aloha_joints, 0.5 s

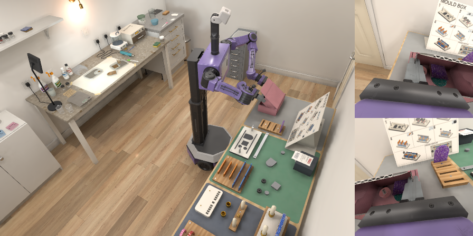R joints 77 12 61 112 -45 138 73, 466 -25 122, 92 -19 -35, -21 -98 -2, 2. L joints 86 58 49 128 -46 75 98, 505 179 123, 93 -17 -33, -17 -99 3, 2. Torso joints 799. Base. Camera 520 -1615 1461, -35 63 -70, 92 38 -11
[1.509, 1.011, 0.849, 2.232, -0.803, 1.301, 1.705, 0.02, 1.352, 0.205, 1.063, 1.963, -0.793, 2.409, 1.275, 0.02, 0.799, 0.000, 0.000, 0.000]

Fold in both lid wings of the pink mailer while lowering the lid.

[1.343, 0.958, 0.847, 2.132, -1.164, 1.474, 1.792, 0.00, 1.370, 0.042, 0.865, 1.850, -0.994, 2.627, 1.287, 0.00, 0.799, 0.000, 0.000, 0.000]
